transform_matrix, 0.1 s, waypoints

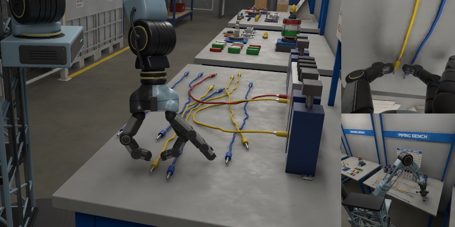R 421 -517 861, 5 -20 -98, 100 -5 6, 19, tips 0 -22 158, 30 125 157, 0 20 160, -30 124 157. Base. Camera 368 -1426 1293, 9 94 -33, 100 -8 4
matrix: 0.058 0.997 0.049 0.421 0.979 -0.047 -0.199 -0.517 -0.196 0.059 -0.979 0.861; gripper: 0.019; thumb: 0.000 -0.022 0.158; index: 0.030 0.125 0.157; middle: 0.000 0.020 0.160; ring: -0.030 0.124 0.157
base: 0.000 0.000 0.000

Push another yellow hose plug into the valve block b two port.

matrix: 0.068 0.996 0.056 0.421 0.979 -0.055 -0.197 -0.518 -0.193 0.068 -0.979 0.846; thumb: 0.000 -0.022 0.157; index: 0.030 0.125 0.156; middle: 0.000 0.021 0.161
